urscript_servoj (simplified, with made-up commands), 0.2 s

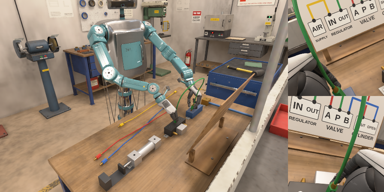R joints 41 15 -45 59 10 -44 72, 629 -159 71, 20 33 -92, 90 -43 4, 2, tips 12 34 124, 16 59 126, 7 45 62. L joints 55 4 -62 39 41 -33 45, 630 37 80, 2 -38 -92, -100 -4 0, 10, tips 15 -29 125, 15 -65 126, 6 -43 74. Torso joints 438. Base. Camera 1094 -918 653, -62 66 -44, 74 68 -2
right: servoj([0.7225, 0.2625, -0.7784, 1.0261, 0.1674, -0.7682, 1.2643])
right: rq_move(248)
right: set_thumb([0.012, 0.034, 0.124])
right: set_index([0.016, 0.059, 0.126])
right: set_middle([0.007, 0.045, 0.062])
left: servoj([0.9642, 0.0779, -1.0828, 0.6817, 0.7180, -0.5691, 0.7910])
left: rq_move(227)
left: set_thumb([0.015, -0.029, 0.125])
left: set_index([0.015, -0.065, 0.126])
left: set_middle([0.006, -0.043, 0.074])
set_torso([0.438])
set_base([0.000, 0.000, 0.0000])

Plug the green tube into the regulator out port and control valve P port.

right: servoj([0.7219, 0.2618, -0.7791, 1.0201, 0.1648, -0.7669, 1.2648])
right: rq_move(255)
right: set_thumb([0.017, 0.052, 0.118])
right: set_index([0.019, 0.041, 0.119])
right: set_middle([0.007, 0.045, 0.063])
left: servoj([0.9768, 0.0670, -1.0854, 0.6564, 0.7138, -0.5810, 0.7912])
left: rq_move(246)
left: set_thumb([0.015, -0.034, 0.124])
left: set_index([0.016, -0.058, 0.126])
left: set_middle([0.006, -0.043, 0.075])
